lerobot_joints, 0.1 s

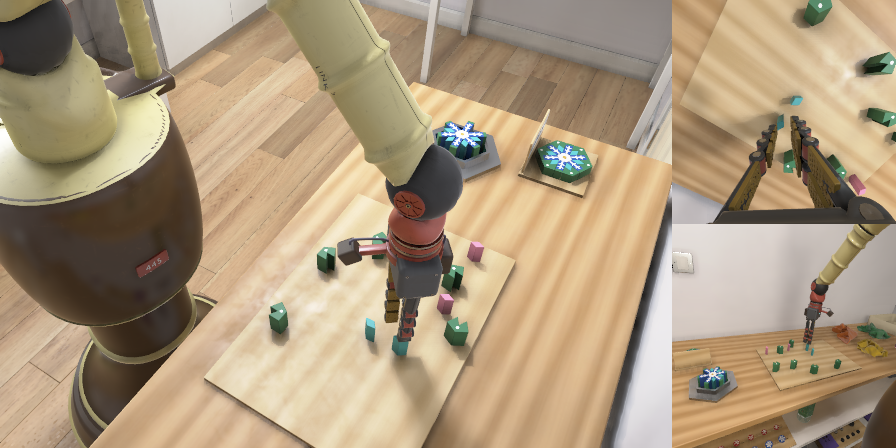R joints -16 27 32 83 1 37 -35, 613 176 84, 0 1 -100, -77 64 1, 22. Torso joints 254. Camera 855 -209 773, -47 48 -74, 71 70 1
{"j1.pos": -16.4, "j2.pos": 27.1, "j3.pos": 31.6, "j4.pos": 83.3, "j5.pos": 1.3, "j6.pos": 37.4, "j7.pos": -34.9, "grip.pos": 16, "t1.pos": 254.1}

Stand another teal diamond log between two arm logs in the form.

{"j1.pos": -16.1, "j2.pos": 27.5, "j3.pos": 31.9, "j4.pos": 83.1, "j5.pos": 0.5, "j6.pos": 36.7, "j7.pos": -34.5, "grip.pos": 16, "t1.pos": 254.1}
